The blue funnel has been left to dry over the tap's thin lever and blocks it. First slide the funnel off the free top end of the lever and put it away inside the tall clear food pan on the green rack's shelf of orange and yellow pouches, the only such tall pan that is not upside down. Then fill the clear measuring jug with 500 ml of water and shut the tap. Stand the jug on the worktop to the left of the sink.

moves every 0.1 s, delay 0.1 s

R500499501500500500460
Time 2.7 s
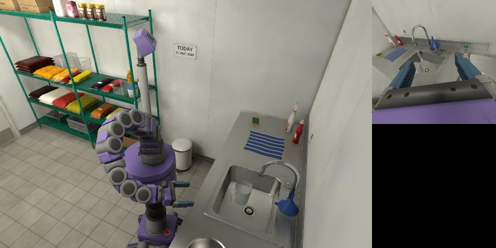C535 R509717416596524517517504402094e420658433

R504500503497498500460
R511502506493495499460
R518504509490493499464
R523506510487491499500
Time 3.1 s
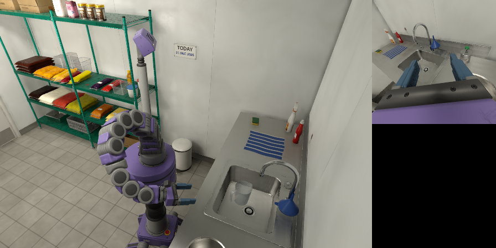C535 R512718417595524520522498402069e422659432

R525507511486490499500
R526508511485490499500
R525507511485490499500
R525507511485490498500
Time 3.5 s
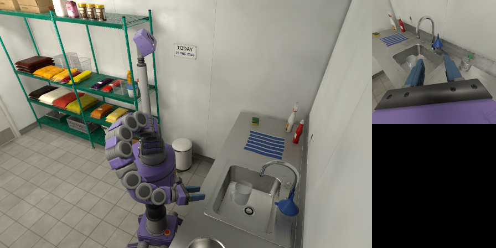C535 R523722422591528529536477410047e431661428

R525507510485490498500
R525507510485490499500
R524508510485490499500
R524508511485490499500
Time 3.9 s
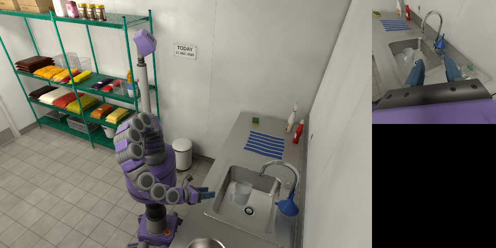C535 R534725426587534536549457424047e443662425

R525508511485490498500
R524508511485489498500
R524508510485490499500
R524508509485490499500
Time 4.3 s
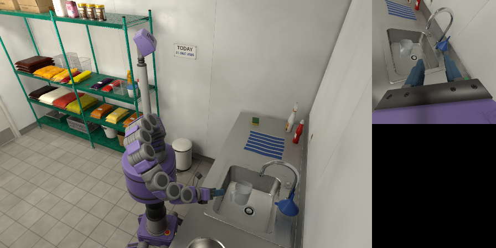C535 R546730430581541542559441445047e456662424

R524508510485490499500
R524508510485490498500
R524507510485490498500
R524508510485490499500
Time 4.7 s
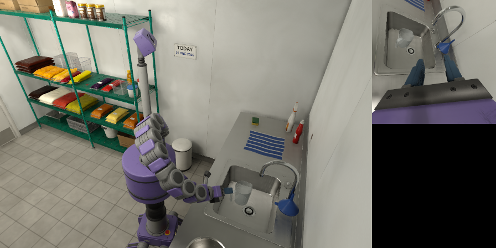C535 R557734433575549544564430469047e469662424

R524508509485490499500
R524507508485490498500
R524507508485490498500
R524507510485490498500
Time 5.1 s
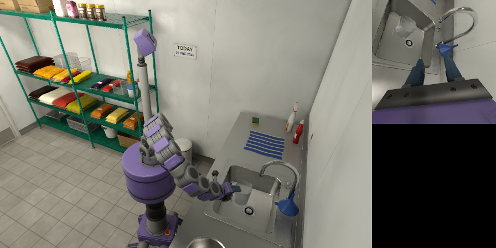C535 R568738436569558544565424496047e483661427

R524507510485490499500
R524508509485490499500
R524508508485490498500
R525508508484490498500
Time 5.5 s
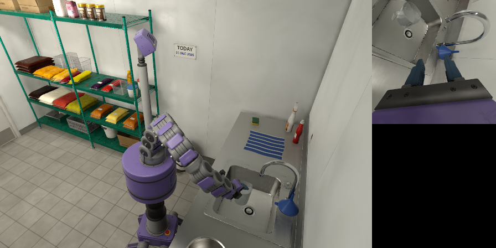C535 R579742440563566541562426524047e497660432

R524508509485490498500
R524508510485489499500
R524508509485490499500
R525507508485490498500
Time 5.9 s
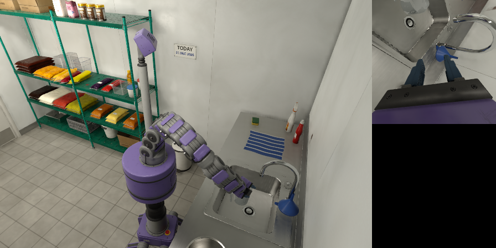C535 R591746443558573535555433550047e511660438

R524506507485490498500
R524507507484490498500
R524508508485490498500
R524508508485490498500
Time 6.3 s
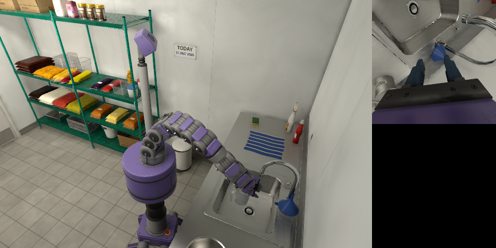C535 R602750446555579527544445571047e523661446

R525507507485490498500
R525506506485490498500
R525506507485490498500
R525507508485490499500
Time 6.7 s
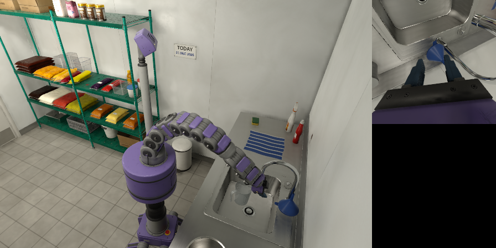C535 R612753449554582519532460586047e535663454

R524507508485490499500
R525506507484490498500
R525505505485490498500
R523505506486490498500
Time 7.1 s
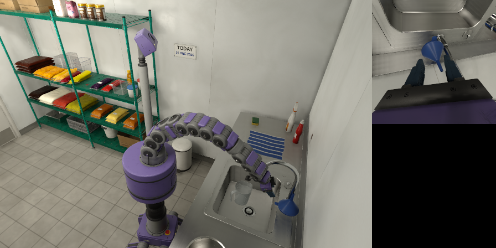C535 R625757452553584507514483598047e545667463

R519506505488492498500
R514504504491494499500
R508500502494497499500
hold
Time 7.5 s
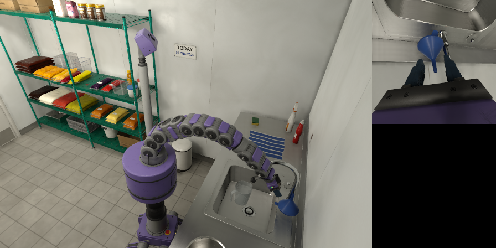C535 R633760454554584500503499600047e553671470

hold
hold
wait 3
R498497500
hold
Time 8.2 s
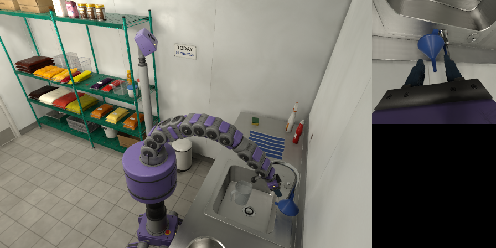C535 R634760454554584498503500600047e553671471

R499497500
hold
hold
R510502499
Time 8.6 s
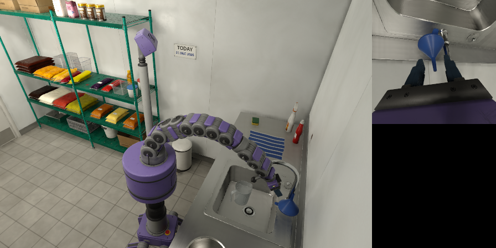C535 R634759454554584498503500600047e553671471

R523505497
R532510496
R535511496
R532510497
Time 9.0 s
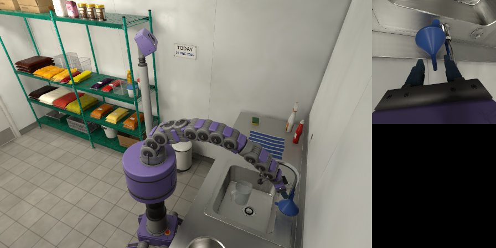C535 R645762452554584498503500600047e559678471

R527510498
R521510499
R517509500
R510504500
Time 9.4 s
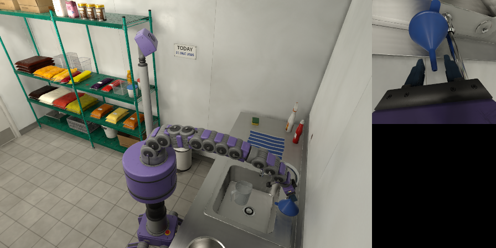C535 R656767451554584498503500600047e567695472

hold
hold
R498498501500500500493
hold
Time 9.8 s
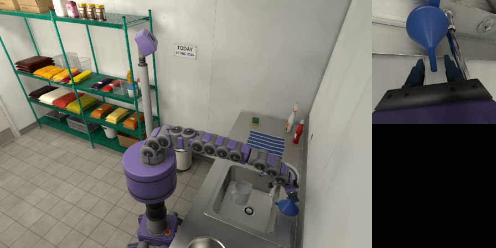C535 R658768451554584498503500600046e569700472

R499499500500500500493
hold
R498499500500500499493
hold
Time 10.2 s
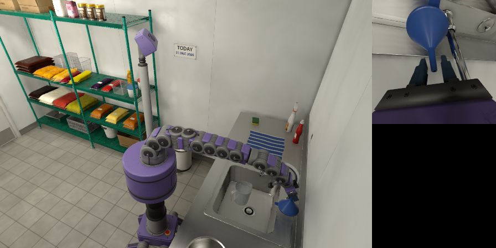C535 R658768451554584498503500600030e569700472

R499498501500500500493
hold
R499498500500500500493
hold
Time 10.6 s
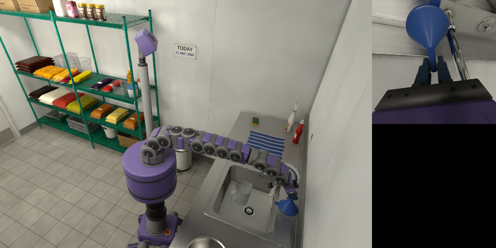C535 R658768451555584498503500600017e569700472

R498499501500500500493
hold
R498499501501499500493
hold
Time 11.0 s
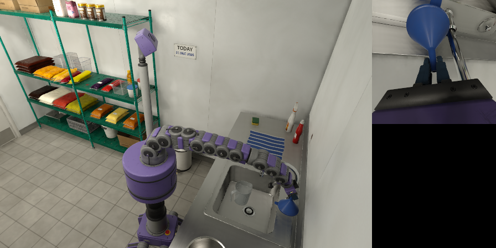C535 R658768451555584498503501600016e569699472

hold
R495487501
R493476501
R491469501
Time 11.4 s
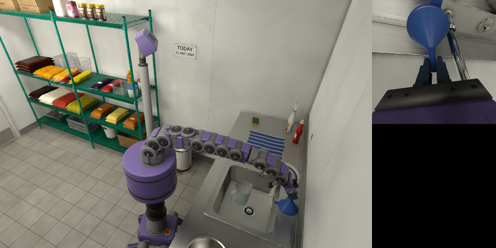C535 R658767451555584498502500600016e568697472

R489471500
R484466500500501500500
R477461499
R470459500500502499500
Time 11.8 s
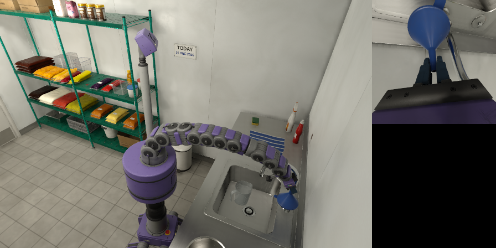C535 R653754451555583499503500600016e564682472

R464461500500502499500
R459465500
R455470501500501500500
R454473504500502500500
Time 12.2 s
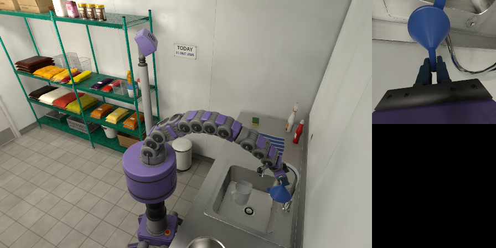C535 R635736451557582497505500600016e550660471

R453474508500502501500
R453475512
R454478517500501501500
R455480520
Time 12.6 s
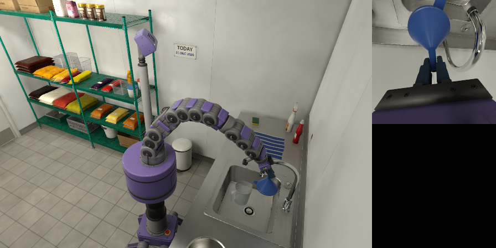C535 R618727454558582496508500600016e533643473

R456481524500501502500
R456483528
R458484531500499502500
R462487535500497501500
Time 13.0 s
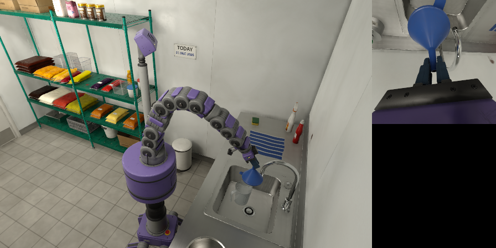C535 R597718466557582495509500600016e516631481

R465490539501495501500
R468493543501494502500
R470495545500493502500
R471496547500493501500
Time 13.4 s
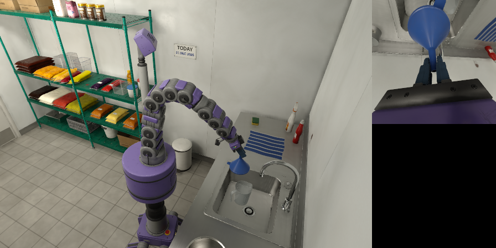C535 R582714483556583499502500600016e503624491

R472496547501493501500
R473496544501493501500
R475497541500493501500
R480497532500494501500
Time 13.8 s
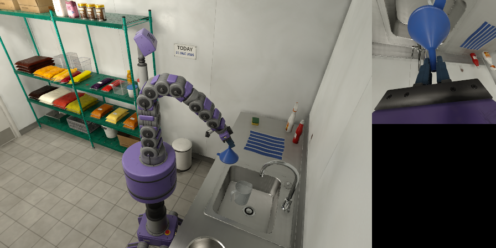C535 R570713503555583504492500600016e492621501

R485498523
R493499512501498500500
R498498504
hold
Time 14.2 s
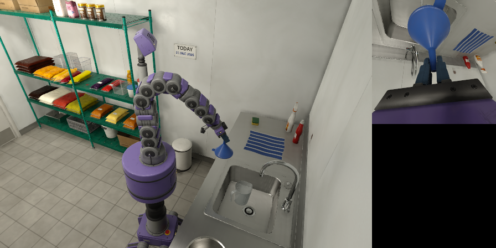C535 R565713512554584507487500599016e487620507

hold
hold
hold
B499501502
B498505507
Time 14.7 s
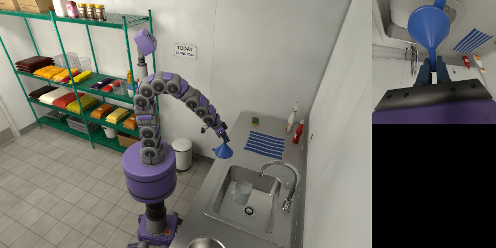C535 R565713512554584507487500599016e487620506

B495511514
B491517522
R499499505499500500500 B488522530
R498499506 B486527537
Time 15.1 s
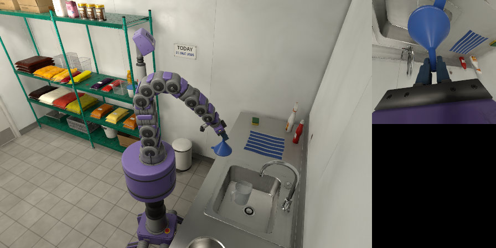C535 R564713519554584510483499599016e485620513

B483531544
B480535551
B477539557
B475543562
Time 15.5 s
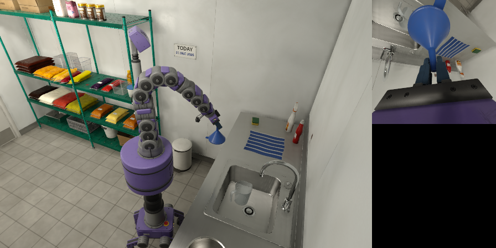C535 R556713550552584516470500595016e479620534

B473547566
B471550571
B469552575
B468554578
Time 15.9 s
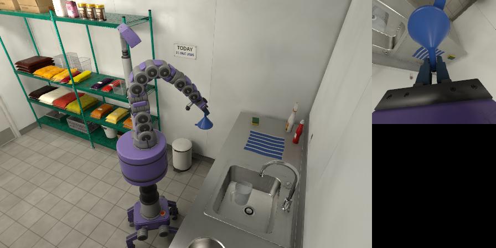C535 R537713594548584526452500588016e465620562

B466556581
B465557583
B465558583
B465558583
